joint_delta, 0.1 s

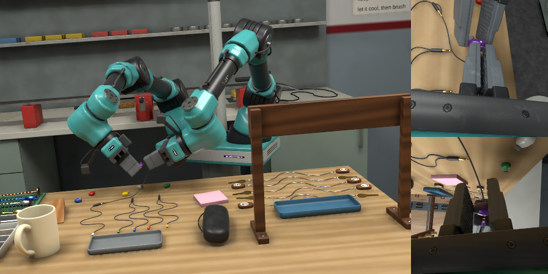R joints -16 72 37 21 80 67, 778 58 77, -21 60 -77, -83 -53 -19, 20. L joints 1 51 76 60 49 66, 753 99 93, 32 -85 -43, -94 -35 1, 4. Camera 1865 781 466, -89 -40 -23, -40 91 -7

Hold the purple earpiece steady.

R500500500500500500480 L500503498503499500497
